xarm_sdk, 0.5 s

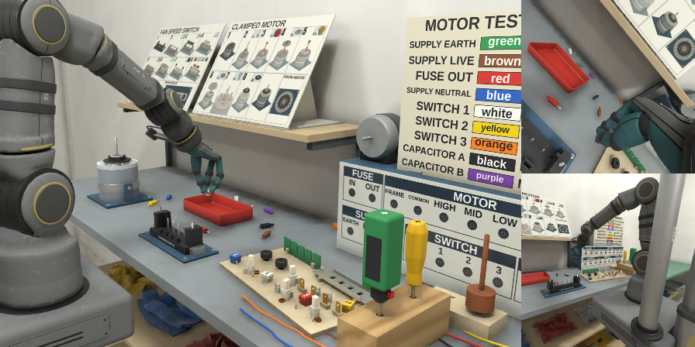R 457 112 151, 0 -1 -100, 100 0 0, 0, tips 14 31 105, 19 40 105, 6 48 107. Base. Camera -135 -810 442, 61 76 -23, 78 -63 0
arm.set_servo_cartesian([457.5, 112.3, 151.2, -179.9, 0.8, 89.9])
arm.set_gripper_position(4)
arm.move_thumb(13.5, 31.2, 105.0)
arm.move_index(19.3, 40.2, 104.9)
arm.move_middle(5.8, 48.0, 106.6)
base.move(0.0, 0.0, 0.0)

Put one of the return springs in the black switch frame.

arm.set_servo_cartesian([427.2, 206.5, 139.8, -181.8, 0.0, 55.2])
arm.set_gripper_position(0)
arm.move_thumb(12.8, 36.4, 103.6)
arm.move_index(20.0, 43.3, 105.2)
arm.move_middle(5.4, 42.9, 104.5)
base.move(0.0, 0.2, 0.0)
